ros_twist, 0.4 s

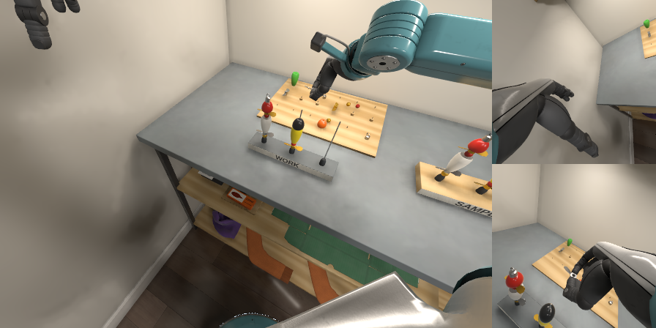R 533 -328 1040, 28 25 -93, 77 -64 5, 1, tips 18 34 106, 18 56 108, 7 44 63. L 500 92 1245, 3 14 -99, -100 6 -2, 96, tips 15 12 123, 21 -106 124, 4 -106 125. Base. Head -19 50. Camera 154 -25 1324, 60 -21 -77, -33 -95 0

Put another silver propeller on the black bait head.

right_twist: {linear: {x: -0.055, y: 0.046, z: 0.002}, angular: {x: 0.01, y: -0.01, z: 0.65}}
right_gripper: {position: 0.000}
right_thumb: {thumb_x: 0.000, thumb_y: 0.000, thumb_z: 0.000}
right_index: {index_x: 0.000, index_y: 0.000, index_z: 0.000}
right_middle: {middle_x: 0.000, middle_y: 0.000, middle_z: 0.000}
left_twist: {linear: {x: 0.000, y: 0.000, z: 0.000}, angular: {x: 0.00, y: 0.00, z: 0.00}}
left_gripper: {position: 0.096}
left_thumb: {thumb_x: 0.000, thumb_y: 0.000, thumb_z: 0.000}
left_index: {index_x: 0.000, index_y: 0.000, index_z: 0.000}
left_middle: {middle_x: 0.000, middle_y: 0.000, middle_z: 0.000}
cmd_vel: {linear: {x: 0.000, y: 0.000}, angular: {z: 0.000}}
head: {pan: 0.00, tilt: 0.00}
